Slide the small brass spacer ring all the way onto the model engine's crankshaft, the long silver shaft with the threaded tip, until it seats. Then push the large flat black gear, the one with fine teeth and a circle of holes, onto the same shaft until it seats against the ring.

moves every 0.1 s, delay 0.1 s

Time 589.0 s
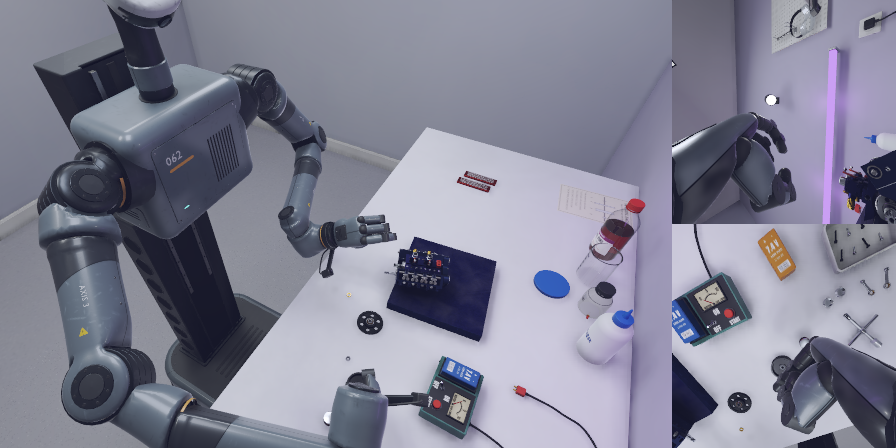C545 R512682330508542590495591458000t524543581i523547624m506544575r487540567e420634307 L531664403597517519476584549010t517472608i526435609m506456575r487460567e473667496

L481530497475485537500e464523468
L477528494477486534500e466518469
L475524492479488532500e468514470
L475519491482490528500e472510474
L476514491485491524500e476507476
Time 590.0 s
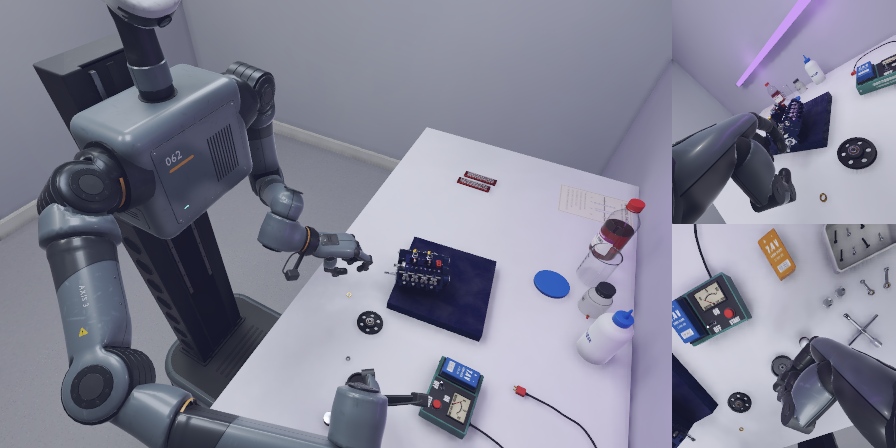C545 R512682330508542590495591459000t524543581i523547624m506544575r487540567e420634307 L508686396531595505407531483010t517472608i526435609m506456575r487460567e447677473

L499500500500500501500
L500500500
hold
hold
L501503500500500501500
L501507500500500503500
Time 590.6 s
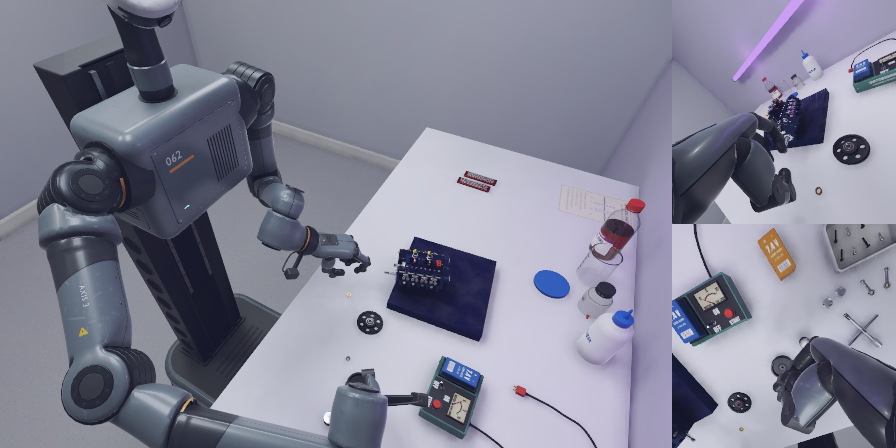C545 R512682330508542590495591459000t524543581i523547624m506544575r487540567e420634307 L507686396529596505406529482010t517472608i526435609m506456575r487460567e447677472

L501515500501500506500
L501523500502500508500
L502526501502500509500
L501526501501501510500
L501521500501501508500
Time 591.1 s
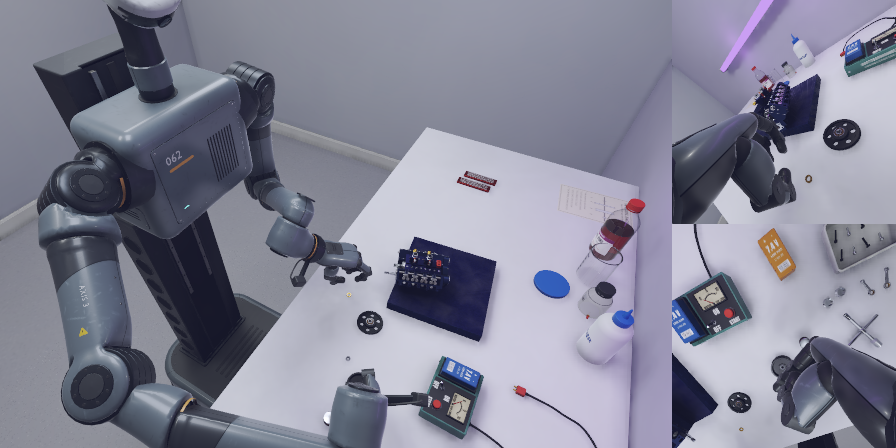C545 R512682330508542590495591458000t524543581i523547624m506544575r487540567e420634307 L507698396514599508403515483010t517472608i526435609m506456575r487460567e445677471

L501514500501500505500
L501506500500500503500
L500502500
L500500500500500500500
hold
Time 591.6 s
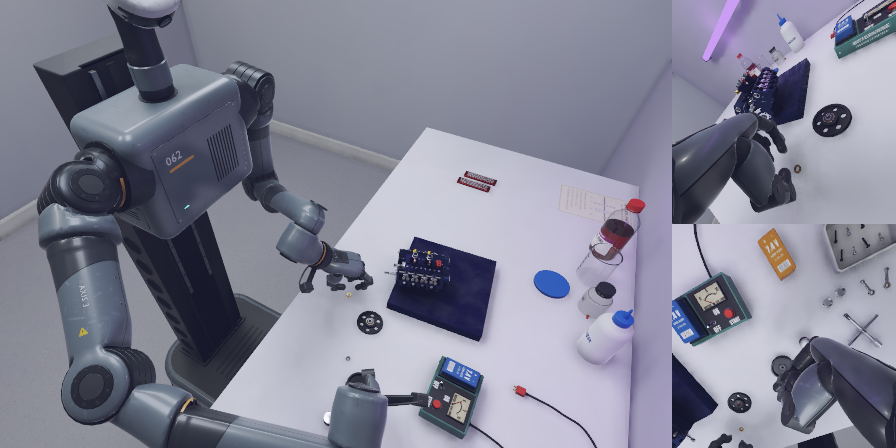C545 R512682330508542590495591458000t524543581i523547624m506544575r487540567e420634307 L508702396509599508402510483010t517472608i526435609m506456575r487460567e444677470

L500500500
L499503499
L498508499
L499510499
L499511499
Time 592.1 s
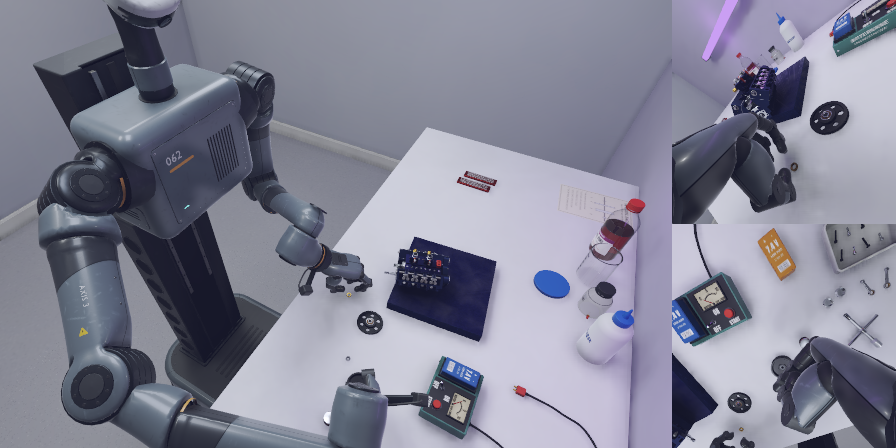C545 R512682330508542590495591458000t524543581i523547624m506544575r487540567e420634307 L507705396509599509402511483010t517472608i526435609m506456575r487460567e444677470

L499510499
L500506499
L500503500
L500501500
hold
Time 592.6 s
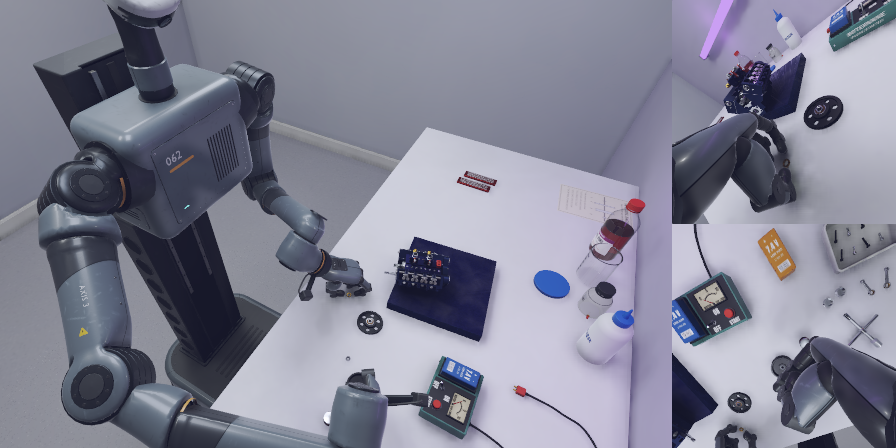C545 R512682330508542590495591458000t524543581i523547624m506544575r487540567e420634307 L507708395509599508402510483010t517472608i526435609m506456575r487460567e444677471

hold
L500502500t501501500
L500503500
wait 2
L501501501
L501499501t501502501
L500500501
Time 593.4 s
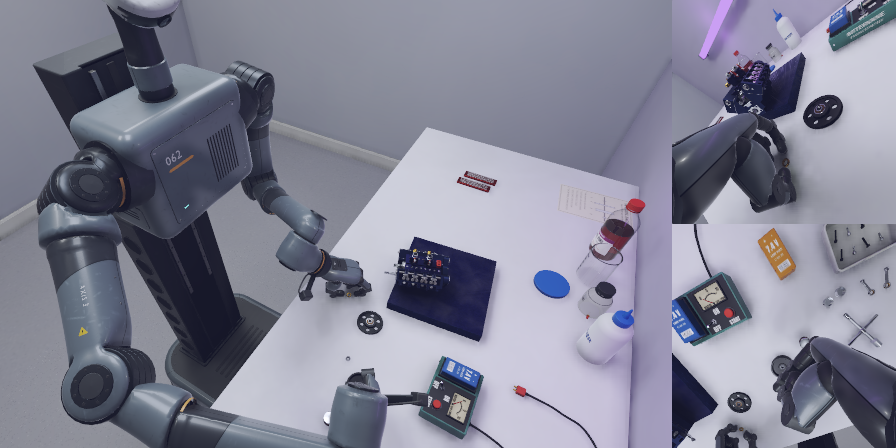C545 R512682330508542590495591458000t524543581i523547624m506544575r487540567e420634307 L507708395509599508402510483010t517472607i526435609m506456575r487460567e444677471

L500502501t500501501
hold
hold
hold
Lt500496500i500505500
hold
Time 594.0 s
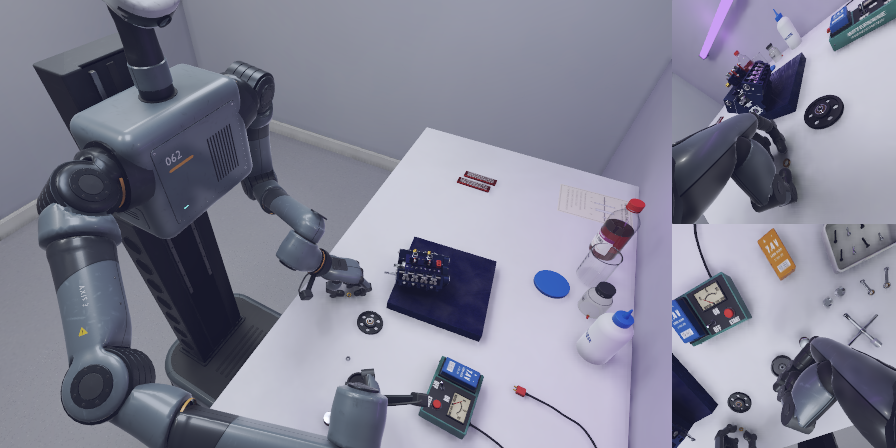C545 R512682330508542590495591458000t524543581i523547624m506544575r487540567e420634307 L507708396509599508402510483010t518473607i526436609m506456575r487460567e443677471

Lt500496500
Li500505500
Lt500498500i500505500
Lt500498501
Lt500498501i500505500
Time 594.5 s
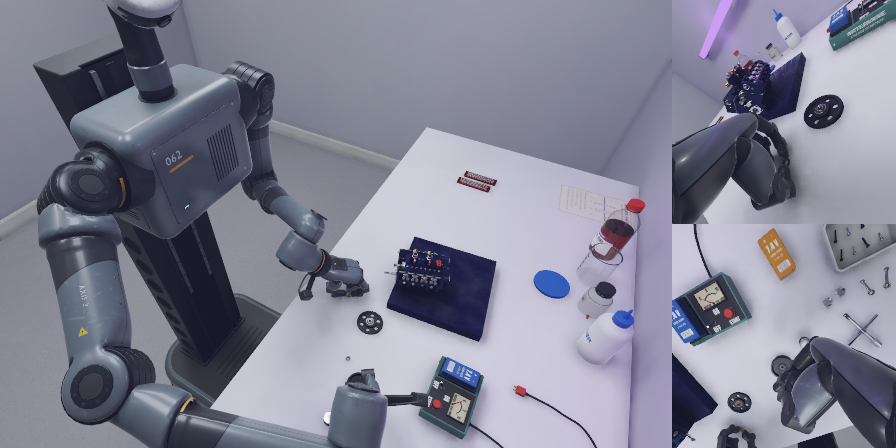C545 R512682330508542590495591459000t524543581i523547624m506544575r487540567e420634307 L507708396509599508402510483001t518468607i525444609m506456575r487460567e443677471

Lt500497501i500505500
Lt500496500i500505500
Lt500499499i500501498
Lt500497498i500503497m500500497r500500497
hold
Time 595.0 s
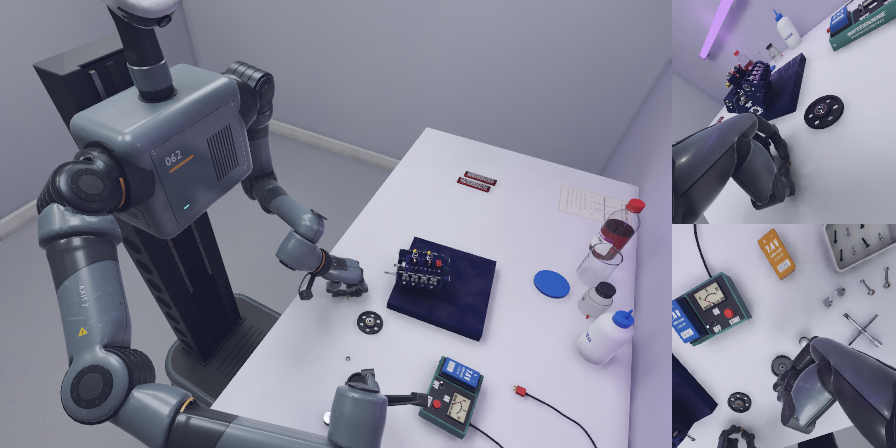C545 R512682330508542590495591458000t524543581i523547624m506544575r487540567e420634307 L507708396509599508402510483000t518467607i525446609m506456575r487460566e443677471

Lt500495499i500505498m500500497r500500497
Lm500500497r500500497
hold
Lm500500497r500500497
hold
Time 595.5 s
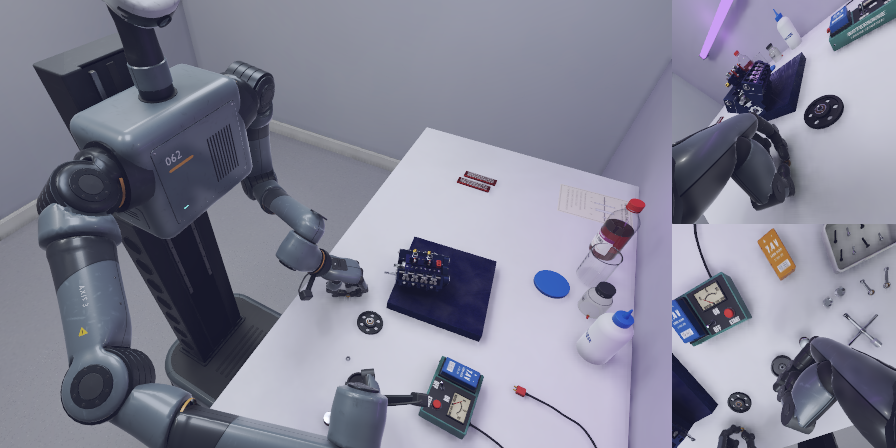C545 R512682330508542590495591459000t524543581i523547624m506544575r487540567e420634307 L507708396509599508402510483000t518467607i525446609m506456569r487460561e443677471

L500501501m500500497r500499497
L500499501
L500497501m500500497
L500494500
L500491500
L500488500
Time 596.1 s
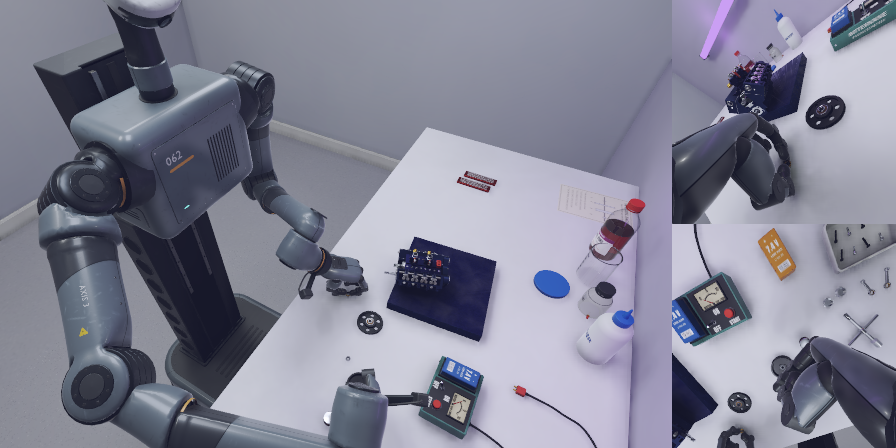C545 R512682330508542590495591459000t524543581i523547624m506544575r487540567e420634307 L507706396509599509402510483000t517467608i525446609m506456566r487459559e444677471

L500488500
L500489500
L500492500
L500496500
hold
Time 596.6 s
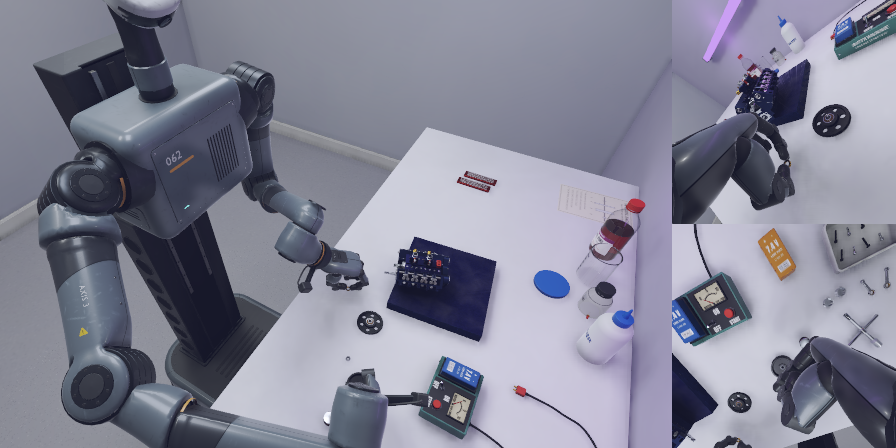C545 R512682330508542590495591459000t524543581i523547624m506544575r487540567e420634307 L507701396509599508402511483000t517467608i525446609m506456565r487459559e444677470

hold
hold
L500499501498498499500
L500498502496497496500
L500495504493495493500
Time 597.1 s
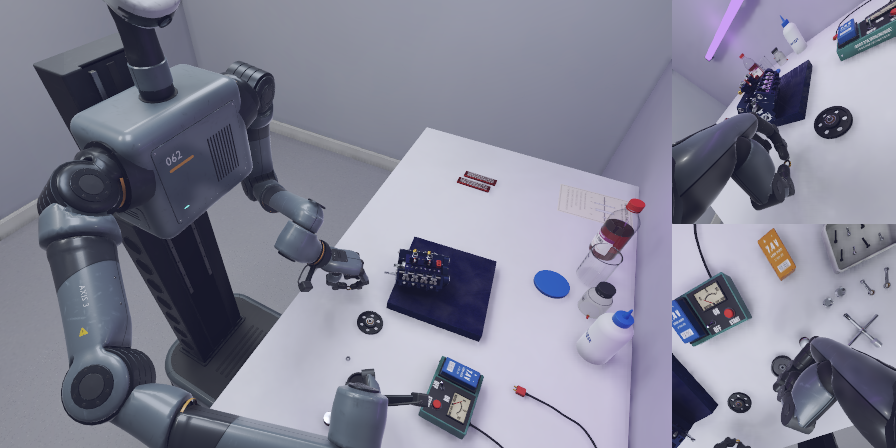C545 R512682330508542590495591459000t524543581i523547624m506544575r487540567e420634307 L507700396513599505403513480000t517467608i525446609m506456565r487459559e443677471

L500494506490492491500
L499494507489491489500
L500494507488491489500e494498516
L501495506488490489500e505498519
L502496506488490488500e508498517
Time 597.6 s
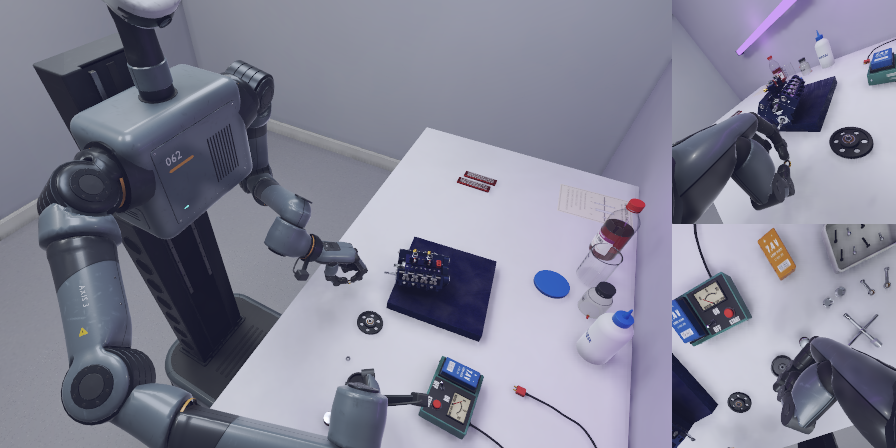C545 R512682330508542590495591459000t524543581i523547624m506544575r487540567e420634307 L508697399530595489411524462000t517467608i525446609m506456565r487459559e440676479

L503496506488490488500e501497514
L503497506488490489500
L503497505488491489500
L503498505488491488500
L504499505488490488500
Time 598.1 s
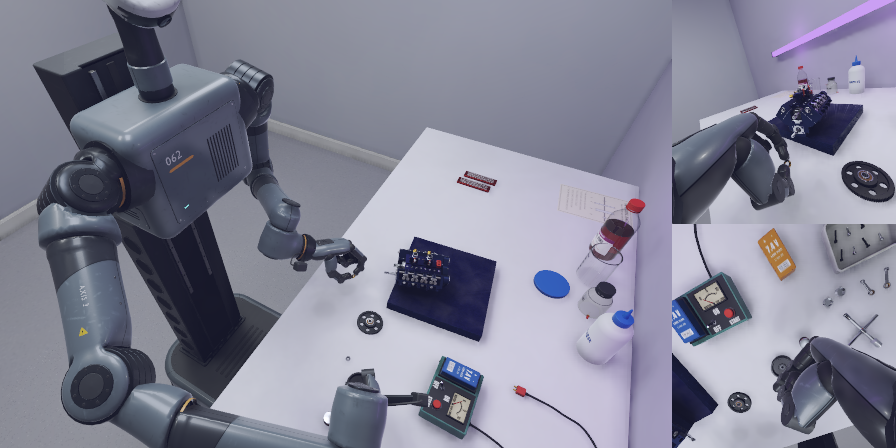C545 R512682330508542590495591459000t524543581i523547624m506544575r487540567e420634307 L510695401553581475425530441000t517467608i525446609m506456565r487459559e439675484

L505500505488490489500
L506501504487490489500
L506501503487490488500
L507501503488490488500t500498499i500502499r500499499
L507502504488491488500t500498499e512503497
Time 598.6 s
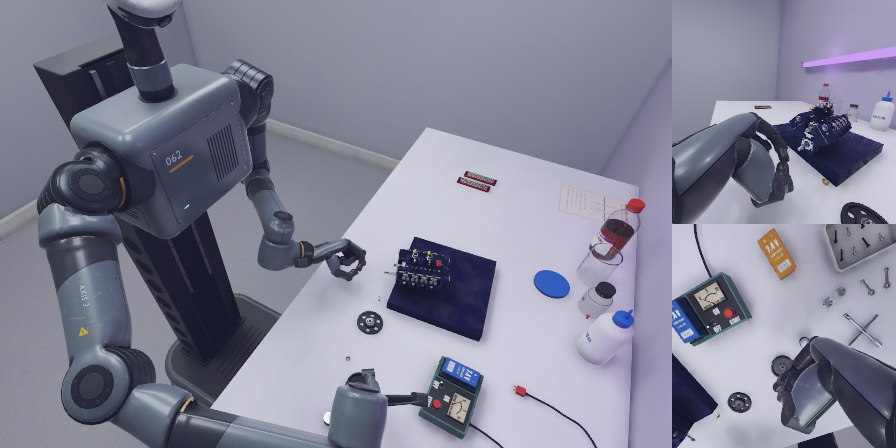C545 R512682330508542590495591458000t524543581i523547624m506544575r487540567e420634307 L515694403575559470446527420000t517463606i524450607m506456565r487458558e437675483

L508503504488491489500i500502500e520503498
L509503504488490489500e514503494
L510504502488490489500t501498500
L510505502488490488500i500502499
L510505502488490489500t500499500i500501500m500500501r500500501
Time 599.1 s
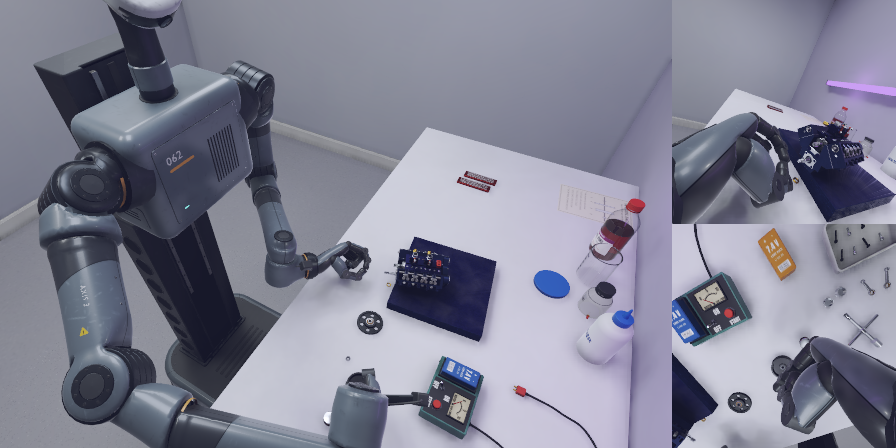C545 R512682330508542590495591458000t524543581i523547624m506544575r487540567e420634307 L520696405589537473464518408000t518462607i524451608m506456565r487458558e443677479

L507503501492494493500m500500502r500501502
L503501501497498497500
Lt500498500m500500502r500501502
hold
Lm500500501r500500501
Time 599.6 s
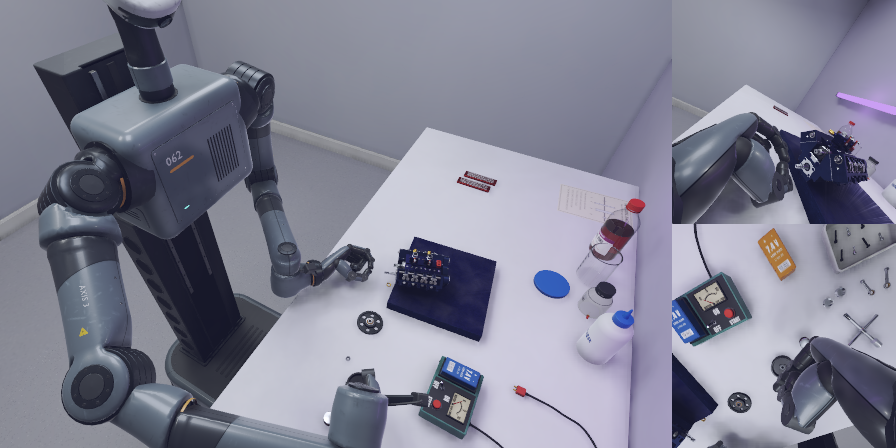C545 R512682330508542590495591458000t524543581i523547624m506544575r487540567e420634307 L522696405592529475470513405000t517462607i524451608m506456568r487459560e444677477

L500501500500500502500t500502500i500497500m500500502r500500502
L501502501500500506500t500507502i501489501m500500505r500501505
L502502501501499510500t500510501i501485500m500500506r500501505
L502503501502499514500t500509501m500500505r500501505
L502505502502500516500
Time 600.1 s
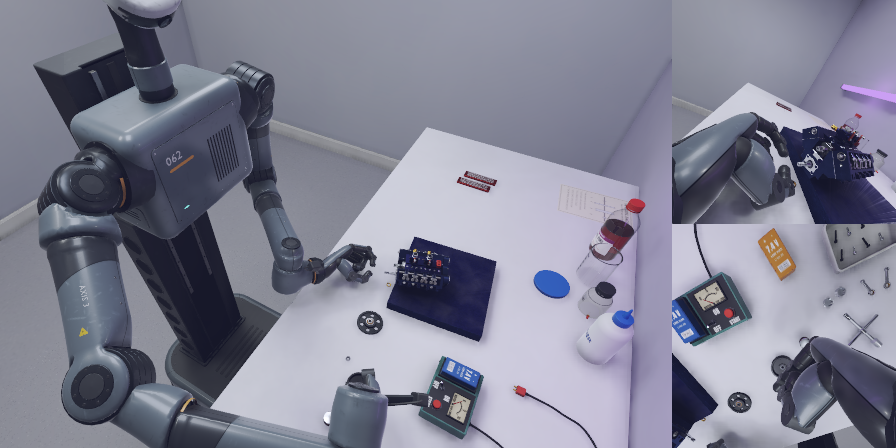C545 R512682330508542590495591459000t524543581i523547624m506544575r487540567e420634307 L522697406588542477470511405008t517471609i525437608m506456574r487460566e442677476

L503505502502500517500t500502499r500500501
L503505502502499518500
L503505501502499518500
L504505500502499518500
L505505500502499518500e505501486
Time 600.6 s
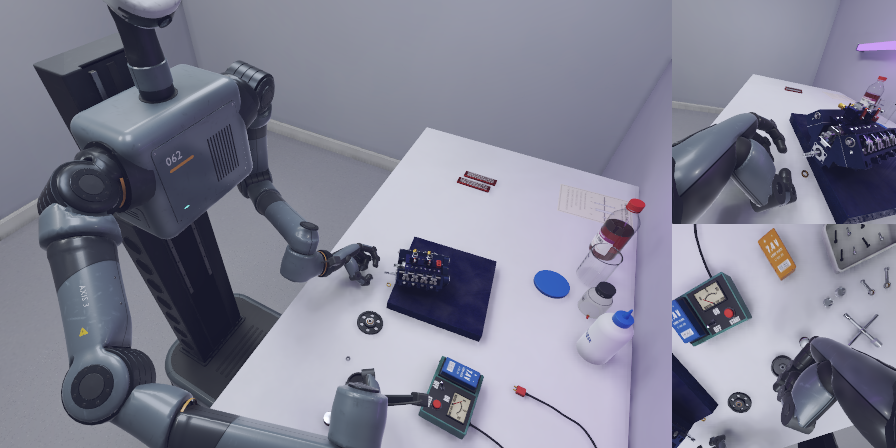C545 R512682330508542590495591458000t524543581i523547624m506544575r487540567e420634307 L524701406570569480469504405010t517473608i526435608m506456575r487460567e440677471

L506505499502499517500
L507505498502499517500
L508505497502500518500e518501484
L508505496502500518500e527501488
L508505496502499516500e528500489
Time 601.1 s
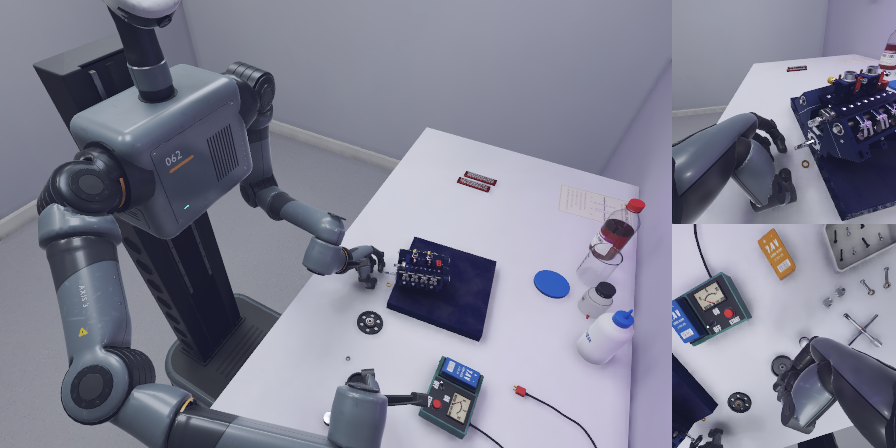C545 R512682330508542590495591458000t524543581i523547624m506544575r487540567e420634307 L527705405544588484470498405011t517473608i526435608m506456575r487460567e448678462

L507504497502499514500e522499487
L505502497501500511500e516499491
L502501498500500507500e512499496
L501501500
L501500500500500501500
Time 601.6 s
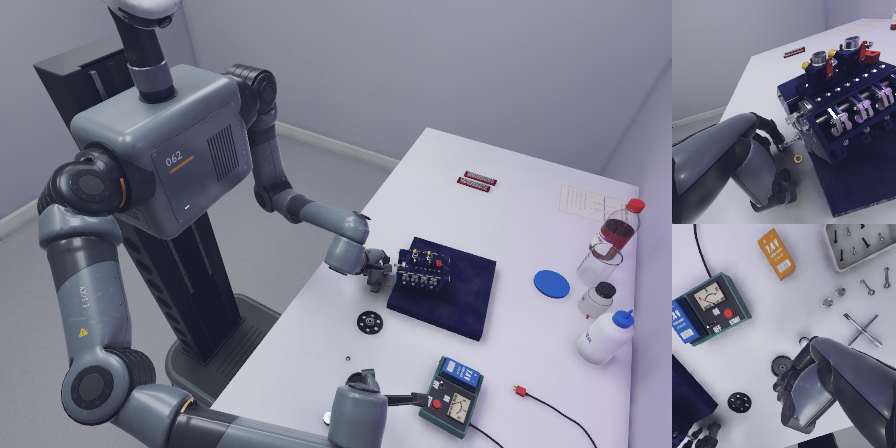C545 R512682330508542590495591459000t524543581i523547624m506544575r487540567e420634307 L528707404529595486472495404011t517473608i526435608m506456575r487460567e456677459

hold
hold
L501500500
L504501500499501499500
L507501498498501498500
L509502498498501497500
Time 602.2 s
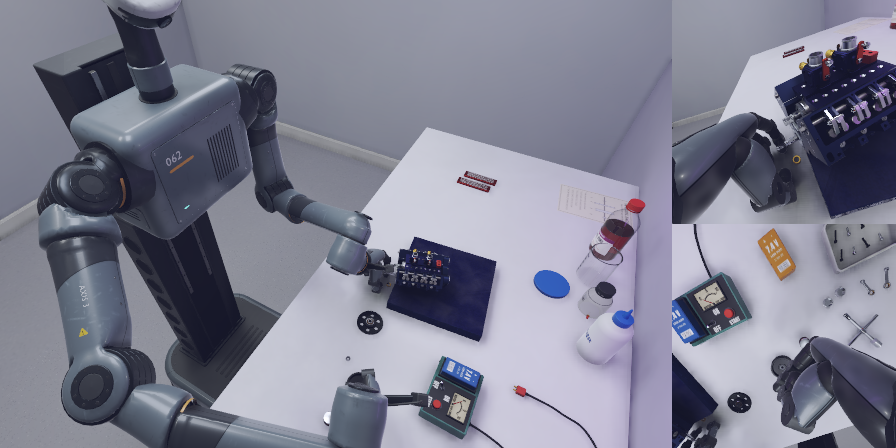C545 R512682330508542590495591459000t524543581i523547624m506544575r487540567e420634307 L530707404529594485471494405011t517473608i526435608m506456575r487460567e456677458

L508502498
L507503498499501498500
L504503499
L502503500
hold
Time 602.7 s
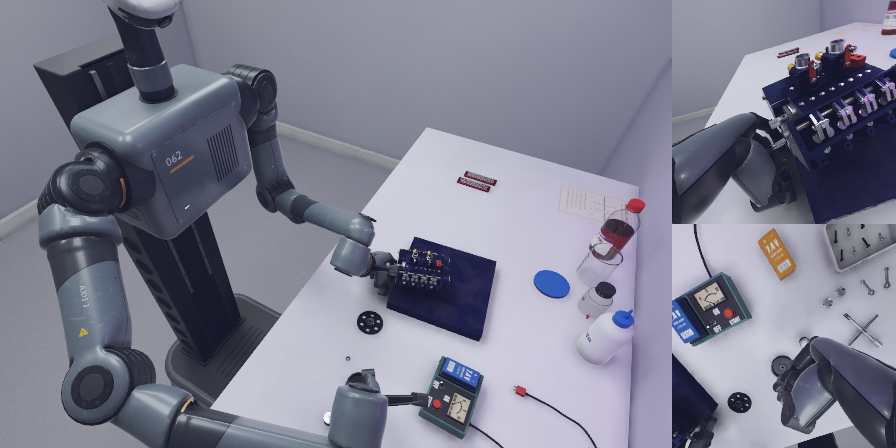C545 R512682330508542590495591459000t524543581i523547624m506544575r487540567e420634307 L533708403532593483469493405010t517473607i526435608m506456575r487460567e457677458

hold
hold
Lt500495500i499504500
hold
Li500504500
Li500504500
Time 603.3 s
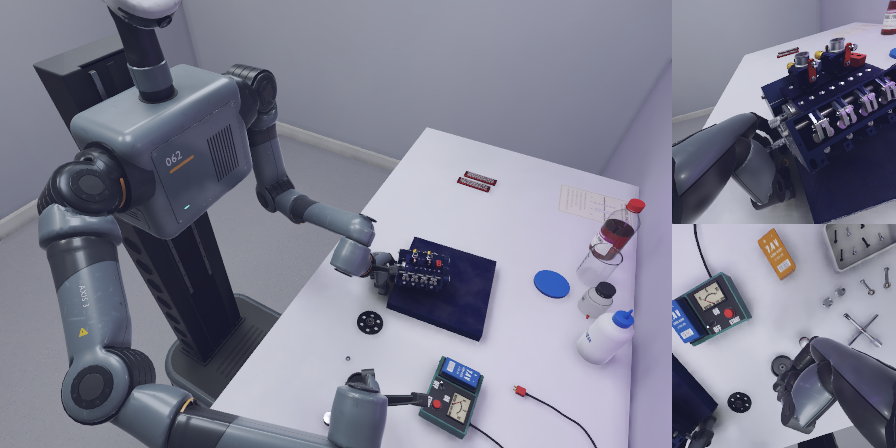C545 R512682330508542590495591459000t524543581i523547624m506544575r487540567e420634307 L533708403532593483469493405004t517468607i525439608m506456575r487460567e457677458

Li500504501
Li500504501
Lt500498500i500505500
Lt500497501i500505500
Lt500496501i500505500
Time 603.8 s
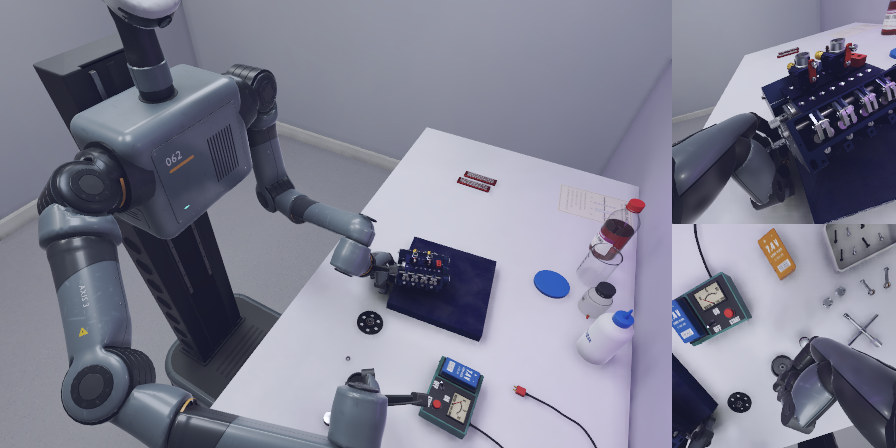C545 R512682330508542590495591458000t524543581i523547624m506544575r487540567e420634307 L533708403532593483469493405000t517466607i525445609m506456575r487460567e457677458

Lt500501500i500501499
Lt500498498i500503497m500500498r500500498
Lt500498498m500500497r500500497
Lt500497499i500504498
Lm500500497r500500497
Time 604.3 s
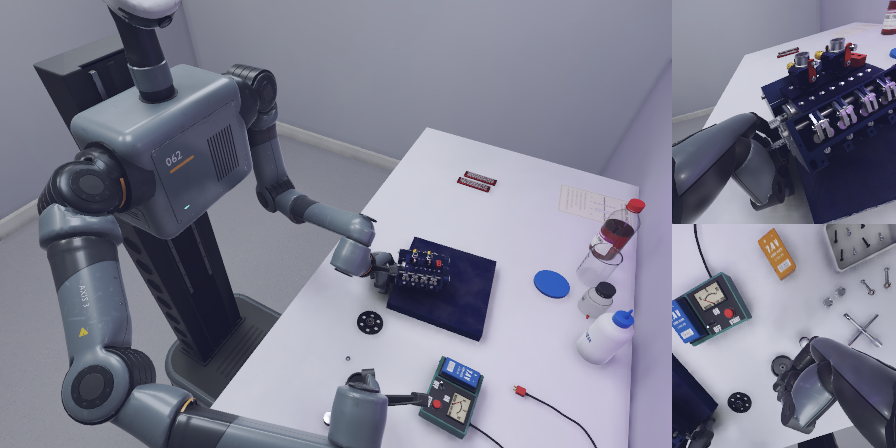C545 R512682330508542590495591459000t524543581i523547624m506544575r487540567e420634307 L533708403532593483469493405000t517467607i525445609m506456572r487460564e457677458

hold
Lm500500497r500500497
hold
L499501500m500500497r500499498
L496501501
L493500503
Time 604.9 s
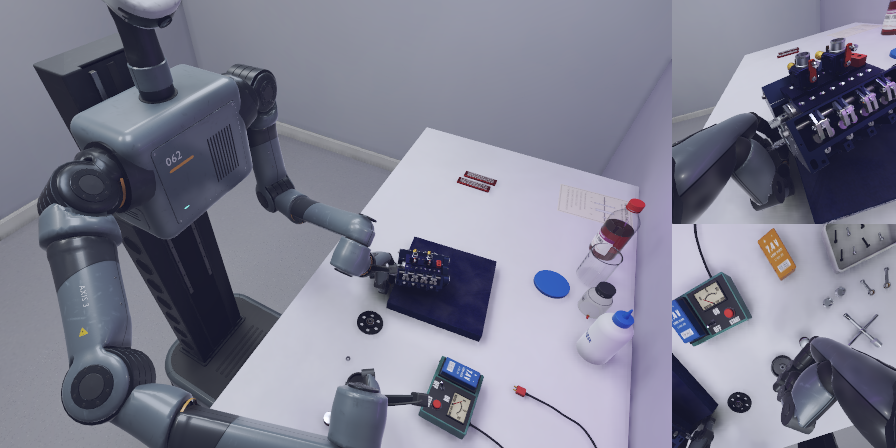C545 R512682330508542590495591459000t524543581i523547624m506544575r487540567e420634307 L533708403532593483469493405000t517467607i525445609m506456568r487459560e456677459

L490500505
L489500506500502500500
L490500506500506500500t500497500
L492500506500511500500m500500501
L493500506500516500500r500500501
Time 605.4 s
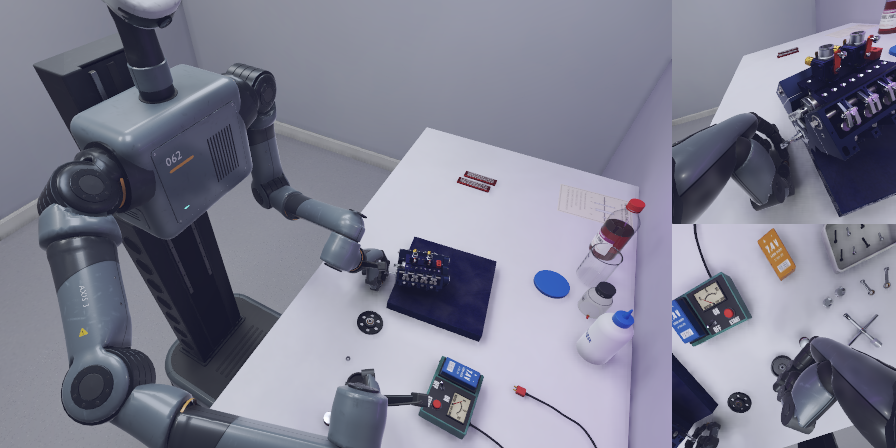C545 R512682330508542591495591459000t524543581i523547624m506544575r487540567e420634307 L527708406530593480461493408000t517467608i525445609m506456567r487459560e452678465

L493501505500519500500
L494501505500519500500e497497531
L494501506499518500500e499496531
L494501506499519500500e495496529
L495501505500517500500e488497520
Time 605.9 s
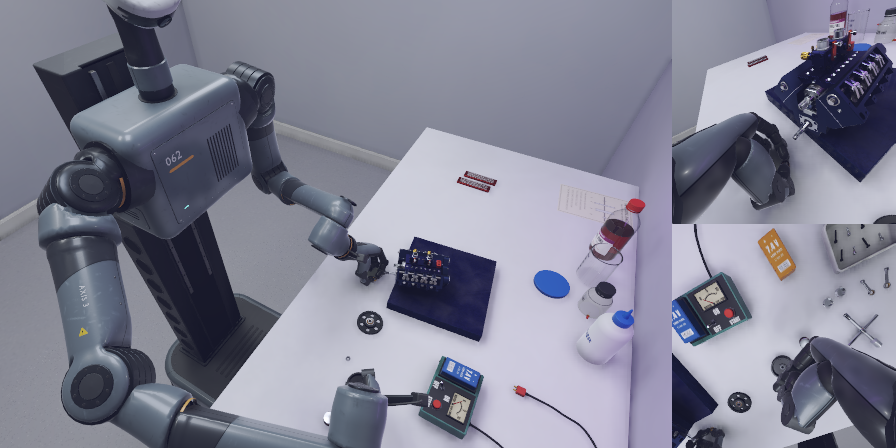C545 R512682330508542590495591459000t524543581i523547624m506544575r487540567e420634307 L523708408521593470429493430000t517467608i525445609m506456568r487459561e450676481

L497501504500513500500e487497513
L498501502500508500500t501496498r500500499e491498507
L499501501m500500499
hold
Lt500497499
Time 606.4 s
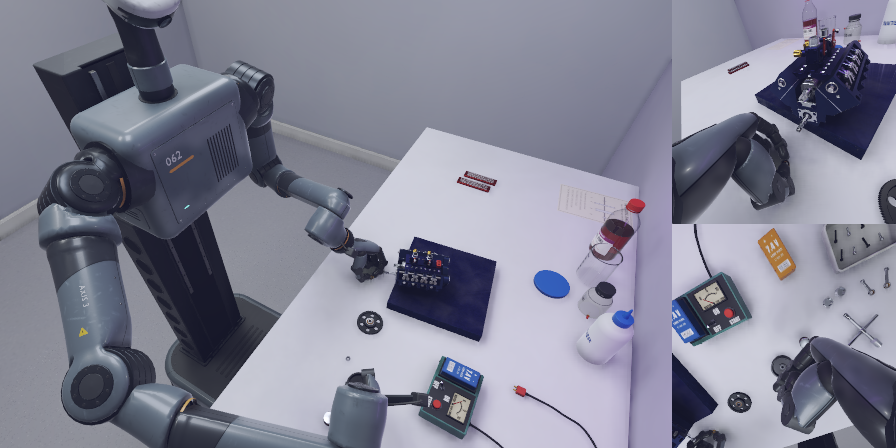C545 R512682330508542590495591459000t524543581i523547624m506544575r487540567e420634307 L522708409518593468423493437000t518467607i525445609m506456568r487459560e446676484

Li500503498
Lt500499499i500501499
Lt501500500i500500501
Lt500501500i500499500
Lt500502500i500498500
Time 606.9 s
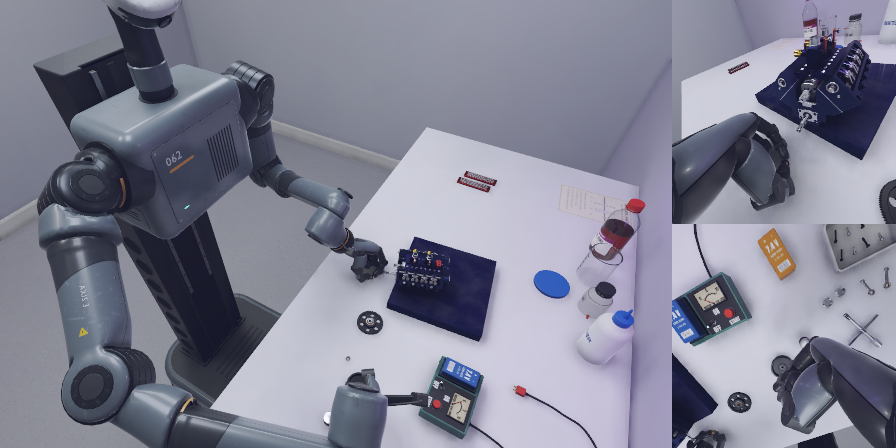C545 R512682330508542590495591458000t524543581i523547624m506544575r487540567e420634307 L522708409518593468423493437000t518467607i525445610m506456567r487459560e446676484

Lt500503500i501497500
Lt500504500i501496500
Lt500508501i501490500m500500503r500500503
Lt499505501i501489500m500500505r500501504
Lt500502500i501490499m500500506r500501505
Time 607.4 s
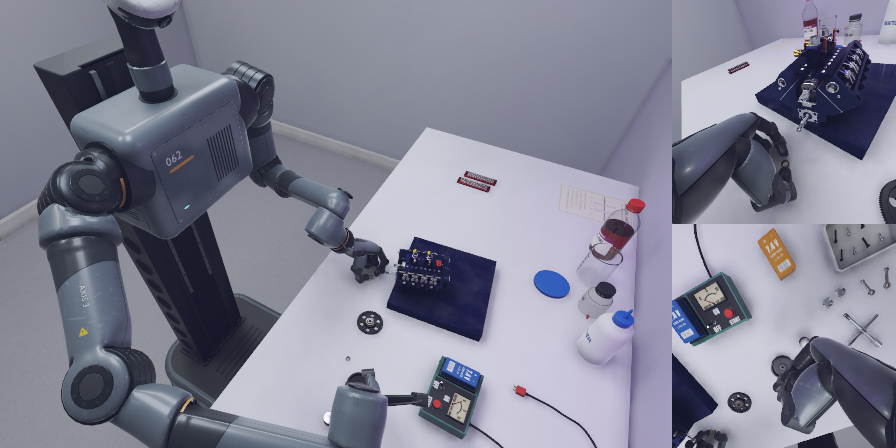C545 R512682330508542590495591458000t524543581i523547624m506544575r487540567e420634307 L522708409518593468423493437011t518474608i526436609m506456570r487459562e446676484

Lt500499500r500500504
Li500499500m500500503r500500503
Lt500498499i500503500m500500501r500500501
Lt500498499i500505500m500500498r500500497
Lm500500497r500500497
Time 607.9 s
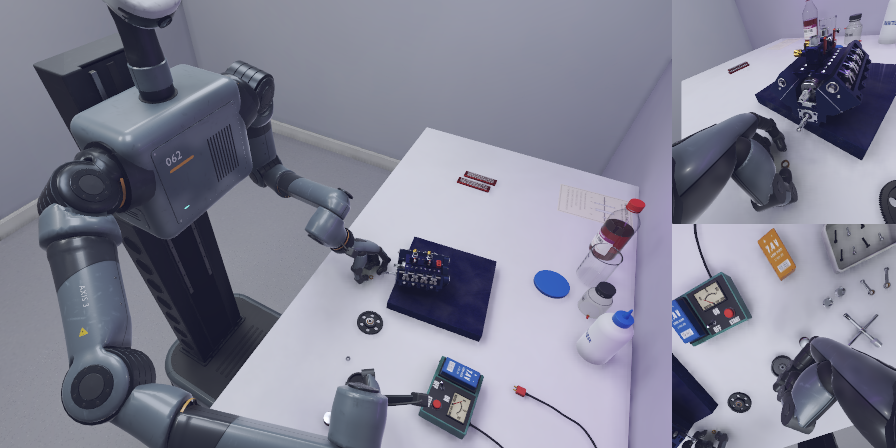C545 R512682330508542590495591459000t524543581i523547624m506544575r487540567e420634307 L522708409518593468423493437011t518472607i526434608m506456574r487460566e446676484

Lt500499500m500500497r500500497
L500499500502500501500t500501500m500500502r500500503
L499498499506500502500t500499500i500502500m500500501r500500501
L499498498511501504500t499501501i500499501m500500503r500500503
L499498498515501505500m500500502
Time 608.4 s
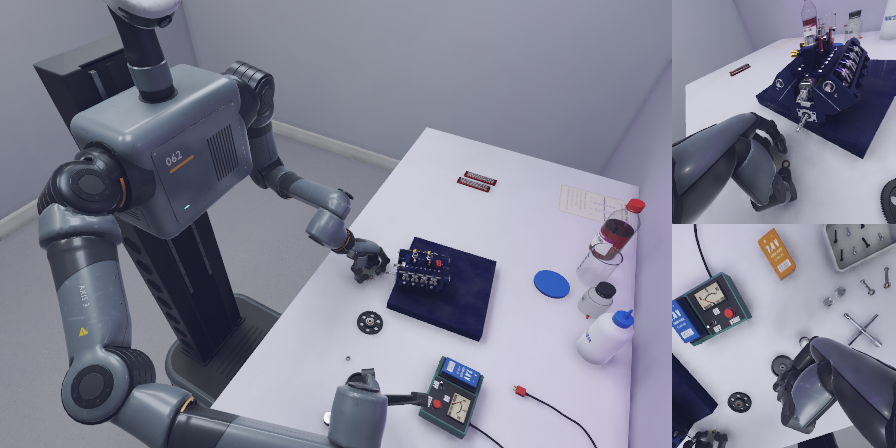C545 R512682330508542590495591458000t524543581i523547624m506544575r487540567e420634307 L522708409515596477423496437008t518471607i525437608m506456573r487460565e449676481

L500497499517500506500
L500498499518500506500t500501500
L499499498517500505500
L499500499515500505500
L499501499511500504500e505500484
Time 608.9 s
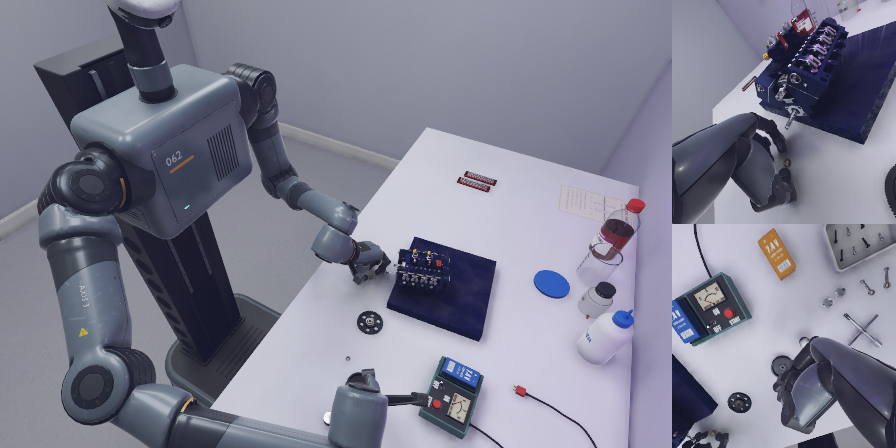C545 R512682330508542590495591458000t524543581i523547624m506544575r487540567e420634307 L522707410504599509423509437010t517472607i526435609m506456575r487460567e460677471

L500503500e494501488
L500503500502500500500e492501494
hold
hold
hold
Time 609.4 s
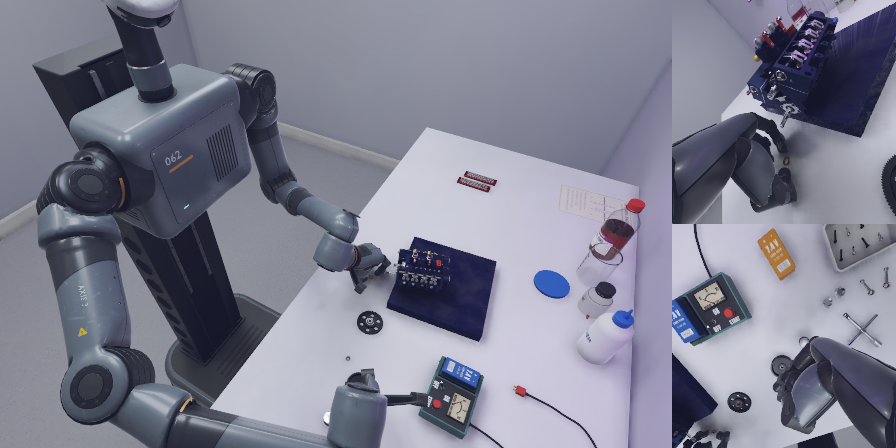C545 R512682330508542590495591458000t524543581i523547624m506544575r487540567e420634307 L521708409504599512423511438010t517472607i526435609m506456575r487460567e458677467

Lt500496501i499505500
hold
Li499505500
Li499505500
Lt500499500i499505500
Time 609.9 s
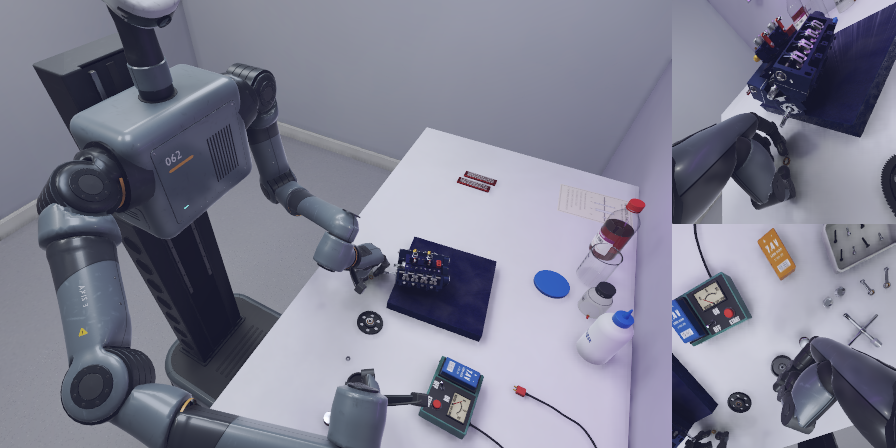C545 R512682330508542590495591459000t524543581i523547624m506544575r487540567e420634307 L521708409504599512423511438004t517468607i525441609m506456575r487460567e458677467

Lt500499500i499505500
Lt500497500i499505499
Lt500496501i499505500
hold
Lt501499499i500502498m500500499
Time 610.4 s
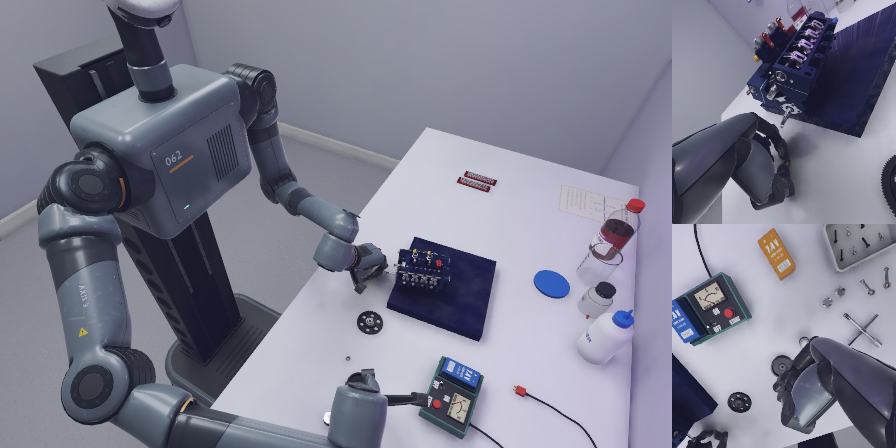C545 R512682330508542590495591459000t524543581i523547624m506544575r487540567e420634307 L522708409504599512423511438000t517467608i525446610m506456575r487460567e458677467

Lt501497498i500504497m500500497r500500497
hold
Lt501495499i500505498m500500497r500500497
Lm500500497r500500497
hold
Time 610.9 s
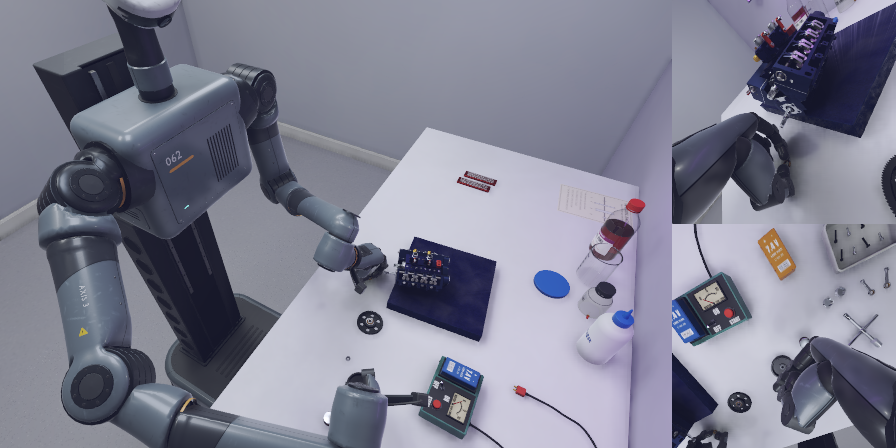C545 R512682330508542590495591459000t524543581i523547624m506544575r487540567e420634307 L522708409504599512423511438000t517467608i525446610m506456571r487460563e458677467

Lm500500497r500500497
hold
L500502501t501495498m500500497r500499497
L500500501
L500498501
L500494501m500499498r500499499
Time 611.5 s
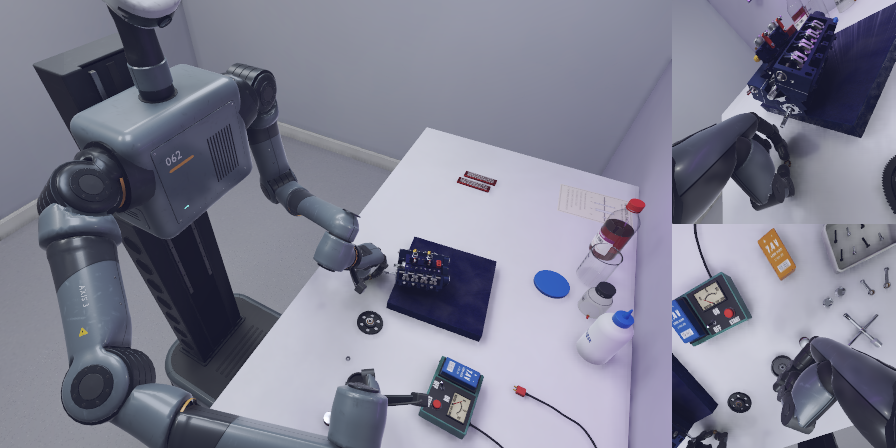C545 R512682330508542590495591459000t524543581i523547624m506544575r487540567e420634307 L522707410504599513423511438000t517467608i525446610m506456567r487459559e458677468

L500491500
L499488500e497501497
L498488501e493501495
L498489501e492501495
L499492500e493500495
